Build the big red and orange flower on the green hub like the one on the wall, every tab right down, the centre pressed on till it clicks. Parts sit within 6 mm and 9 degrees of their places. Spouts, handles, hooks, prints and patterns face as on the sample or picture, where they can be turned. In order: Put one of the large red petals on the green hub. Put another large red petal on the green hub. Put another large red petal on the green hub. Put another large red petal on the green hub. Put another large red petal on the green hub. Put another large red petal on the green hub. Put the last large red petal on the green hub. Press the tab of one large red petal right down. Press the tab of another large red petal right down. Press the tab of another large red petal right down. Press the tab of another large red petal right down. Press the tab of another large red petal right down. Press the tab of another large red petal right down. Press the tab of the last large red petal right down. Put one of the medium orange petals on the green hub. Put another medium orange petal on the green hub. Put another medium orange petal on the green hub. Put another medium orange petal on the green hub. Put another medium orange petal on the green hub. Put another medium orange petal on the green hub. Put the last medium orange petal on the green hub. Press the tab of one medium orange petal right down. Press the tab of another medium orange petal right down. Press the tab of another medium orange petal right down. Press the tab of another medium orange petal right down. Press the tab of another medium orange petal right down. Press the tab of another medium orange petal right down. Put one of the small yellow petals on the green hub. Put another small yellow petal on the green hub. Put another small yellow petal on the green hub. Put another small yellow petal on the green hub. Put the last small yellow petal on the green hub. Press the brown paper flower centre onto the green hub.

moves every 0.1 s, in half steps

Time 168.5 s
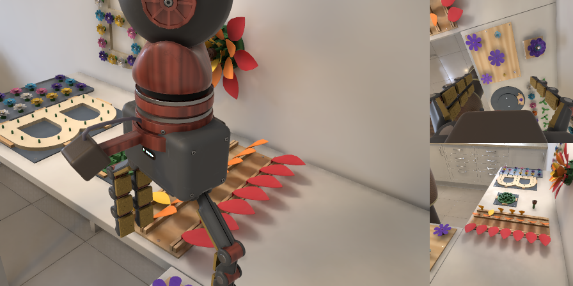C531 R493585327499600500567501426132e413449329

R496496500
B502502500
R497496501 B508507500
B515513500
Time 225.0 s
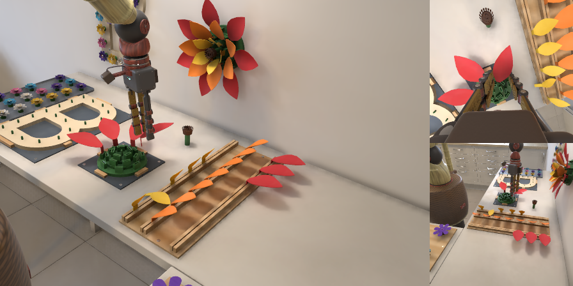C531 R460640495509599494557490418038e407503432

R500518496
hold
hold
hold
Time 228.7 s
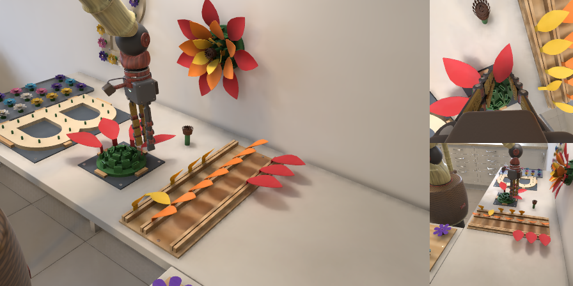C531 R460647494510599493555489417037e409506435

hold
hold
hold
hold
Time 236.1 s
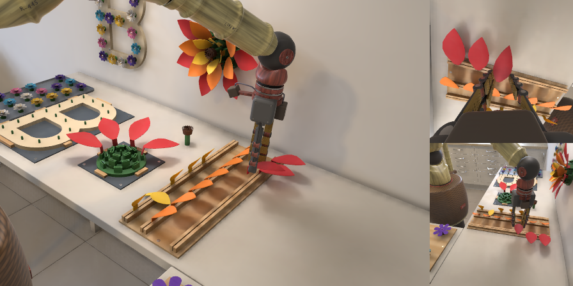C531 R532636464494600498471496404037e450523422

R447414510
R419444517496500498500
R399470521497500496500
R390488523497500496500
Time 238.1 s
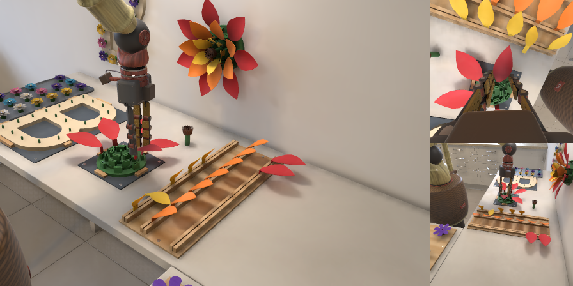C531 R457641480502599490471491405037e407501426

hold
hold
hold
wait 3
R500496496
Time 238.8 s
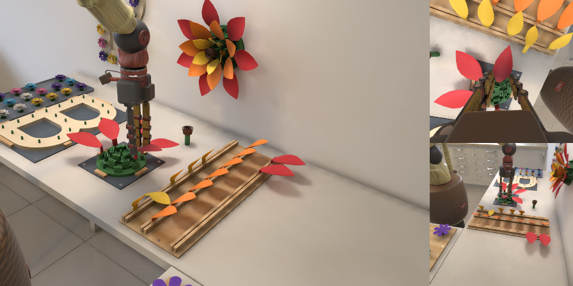C531 R457641480502599490471491405037e407501426

R503496495
hold
hold
R499498497
hold
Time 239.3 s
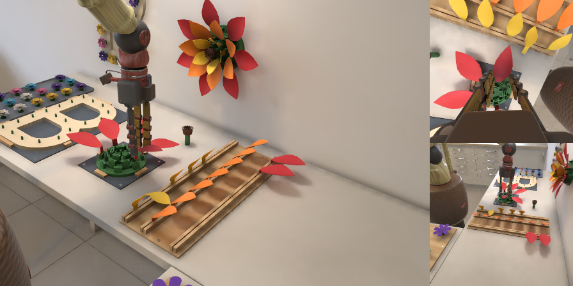C531 R457641479502599490471491405037e407501426

hold
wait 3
R497500496498502499500
R497504496498506499500
R497508496
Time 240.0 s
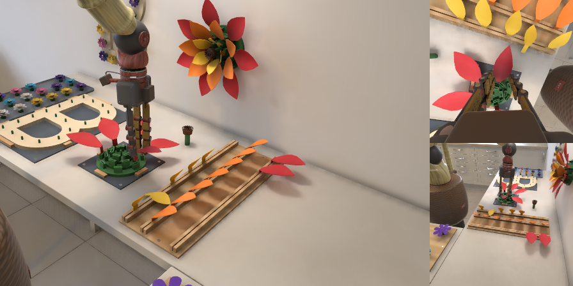C531 R457642479502599489469490405037e407502427

R500508496
R500506496
R500502496
R499502497500500500500
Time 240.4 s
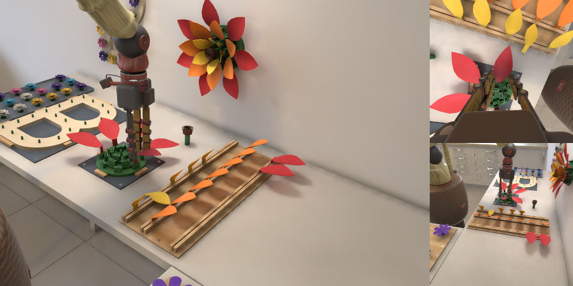C531 R457644479502599489469490406037e408502427

R499504497
R501504498
R501504498
R499506497
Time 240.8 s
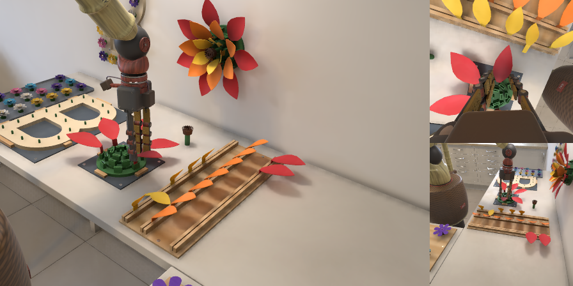C531 R457645479502599488469490406037e408503428

R499506497
hold
R499500497
hold
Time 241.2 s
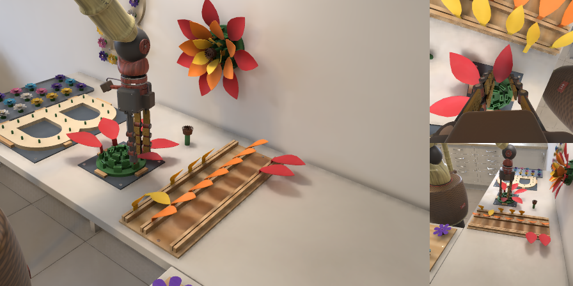C531 R457647479503599488469490406037e409503429

hold
hold
R499498497500500500520
hold
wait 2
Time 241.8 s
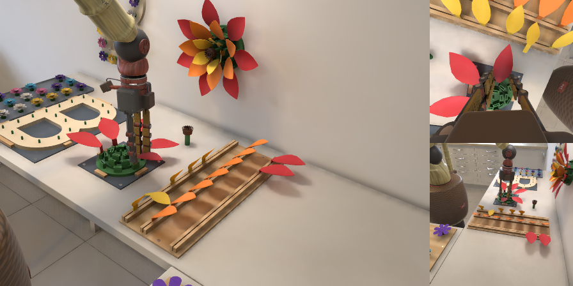C531 R457647479503599488469490406037e409504429

hold
hold
hold
hold
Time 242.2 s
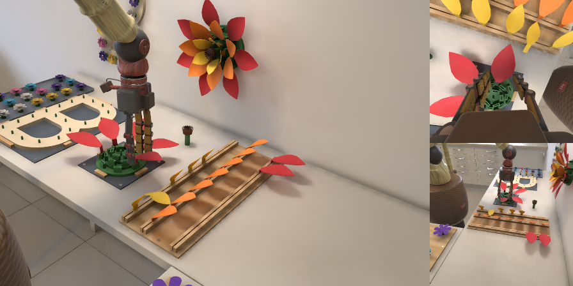C531 R457647479503599488469490406057e409504429

hold
hold
R494478504
R497462507
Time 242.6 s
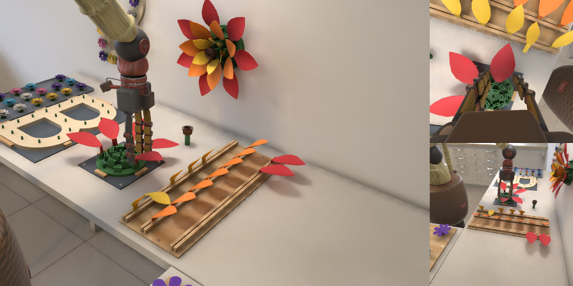C531 R456645480502599488469489406057e408503428

R531456506502500501500
R567462499503500504500
R594468498503500504500
R602472495503498504500
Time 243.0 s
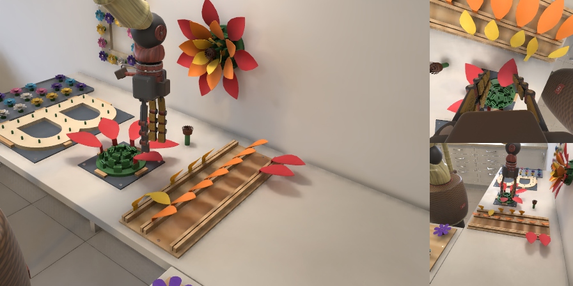C531 R468637481501599490469491405057e413503427

R602476495
R600482494504500502500
R602486495
R603492493504498502500
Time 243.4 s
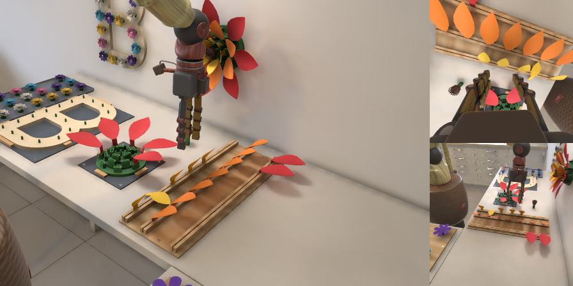C531 R491634480498600492470492405057e425508428

R604496496
R604500496504500500500
R602504495504500500500
R602506495504498502500
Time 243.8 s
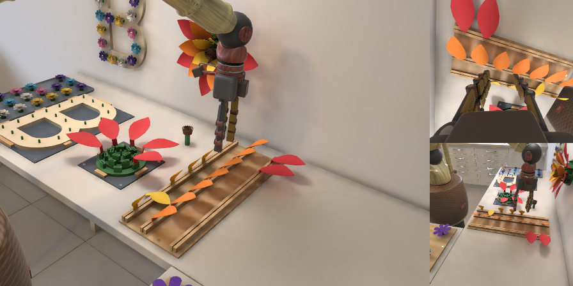C531 R514634480496600495471494405057e439518429

R599510496
R593514495503500499500
R580514496504500500500
R564512495
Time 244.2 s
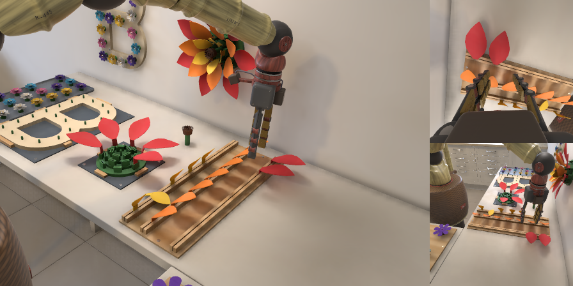C531 R535638479494600497471495404057e453532430

R538518498
R516522499501500498500
R503514499
hold
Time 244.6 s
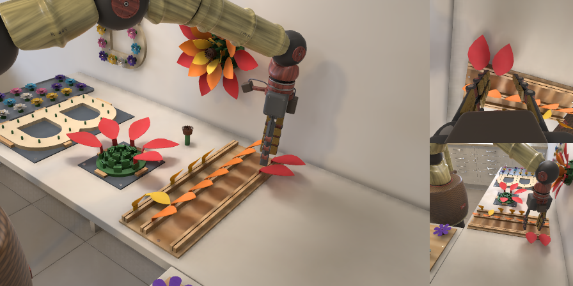C531 R541642479494600498472496404057e458539431

hold
hold
R497498501
hold
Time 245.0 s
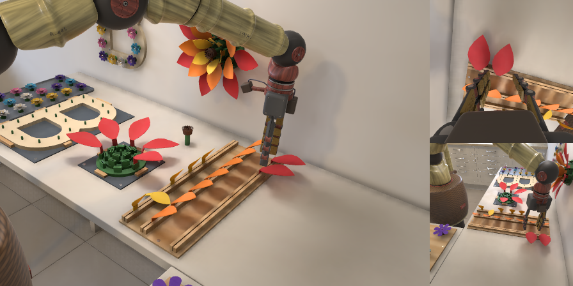C531 R541642479494600498472496404057e457539431

hold
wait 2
R496496498
R496496500
hold
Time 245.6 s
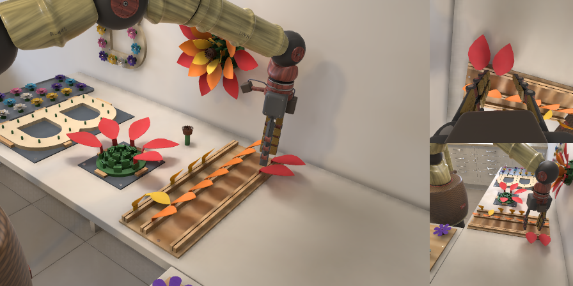C531 R541642479494600498472496404057e457539431

R496496500
hold
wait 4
R497508496
R497520496499500502500
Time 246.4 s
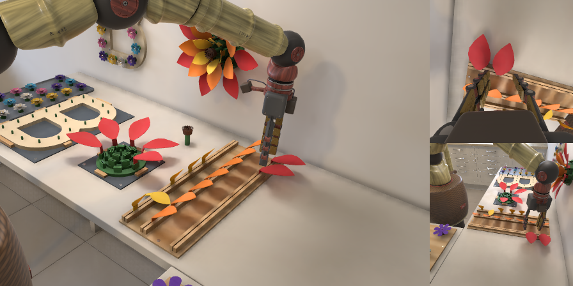C531 R541643479495600498472496404057e457539431

R498528495
R500526496500502500500
R501522494
R501516494500500500500
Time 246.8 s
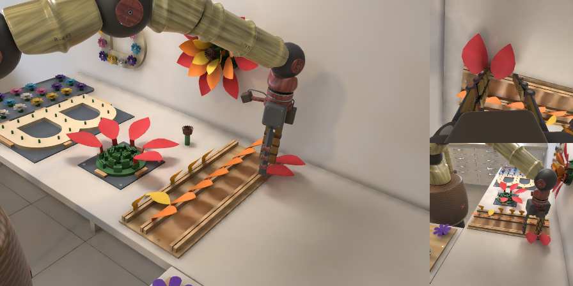C531 R541649478493600497471495404057e459542431

R500506496
R499500497
hold
hold
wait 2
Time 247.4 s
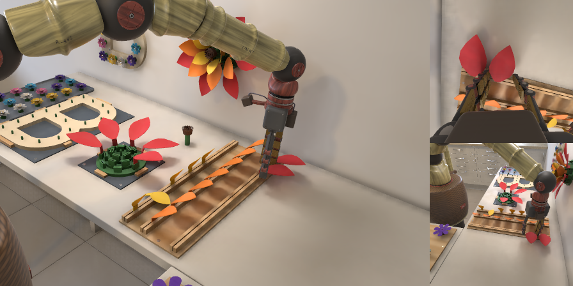C531 R542651478493600497471495404057e460543431

hold
R498496499500500500479
hold
hold
hold
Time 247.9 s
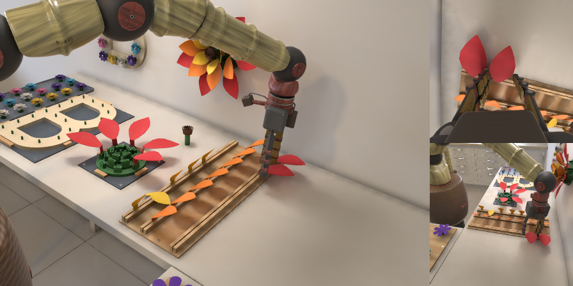C531 R542651478493600497471495404057e460544431

hold
hold
hold
R496498498
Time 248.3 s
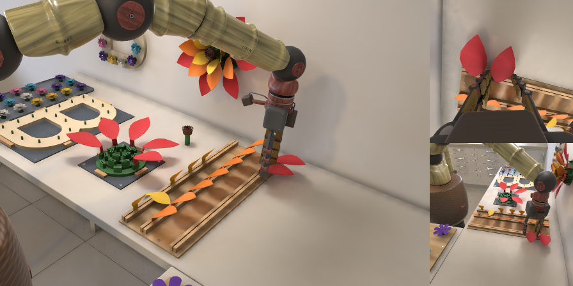C531 R542651478493600497471495404048e460544431

hold
hold
hold
hold
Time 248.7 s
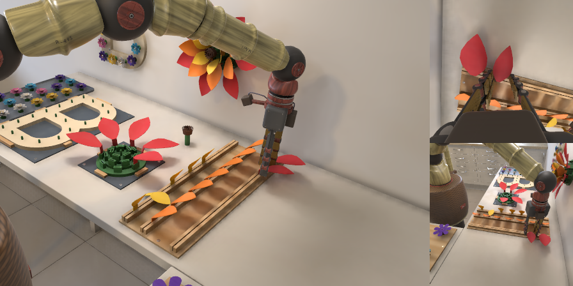C531 R541651478493600497471495404038e460544432

hold
hold
R497476496
R497450496
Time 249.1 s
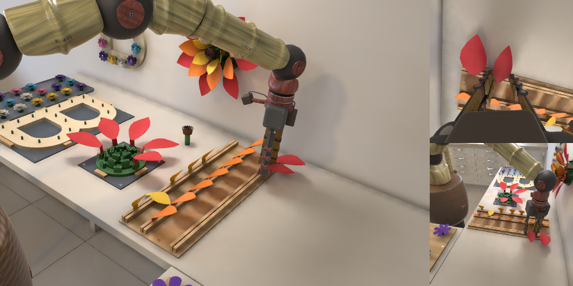C531 R541648478493600497471495404037e459543431

R496418498
R486406498500502500500
R454418498499512497500
R419442497498522499500
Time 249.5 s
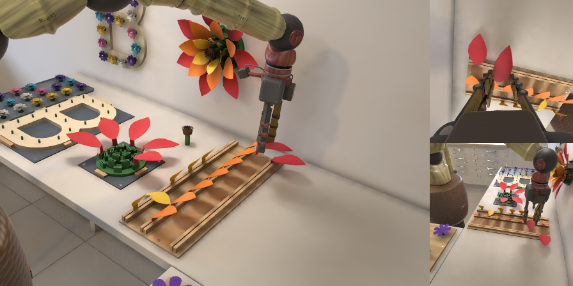C531 R535631477494600497465495406037e453531429

R395466497496526498500
R389484496496528498500
R385496494498528499500
R388498493497530501500
